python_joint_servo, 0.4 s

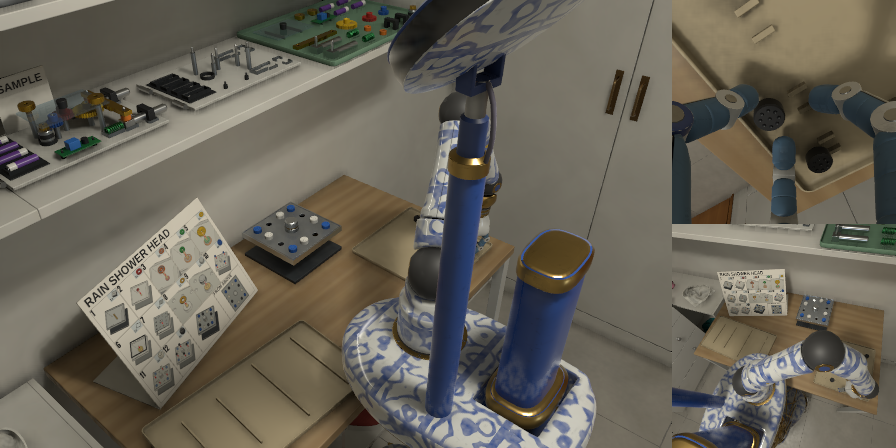R joints 64 42 -14 110 34 31 -42, 212 -422 33, 14 0 -99, 47 -88 7, 40, tips 0 -28 147, 24 14 147, -25 14 147. Torso joints 578. Base. Camera -408 829 1118, 53 -61 -59, -76 -65 -2
arm.servo_j([1.111, 0.733, -0.236, 1.918, 0.598, 0.540, -0.733])
arm.gripper.move(0.040)
arm.move_thumb(0.000, -0.028, 0.147)
arm.move_index(0.024, 0.014, 0.147)
arm.move_middle(-0.025, 0.014, 0.147)
torso.move(0.578)
base.move(0.000, 0.000, 0.000)

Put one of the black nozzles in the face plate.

arm.servo_j([1.117, 0.742, -0.227, 1.923, 0.606, 0.518, -0.743])
arm.gripper.move(0.018)
arm.move_thumb(0.000, -0.019, 0.147)
arm.move_index(0.014, 0.008, 0.147)
arm.move_middle(-0.016, 0.009, 0.146)
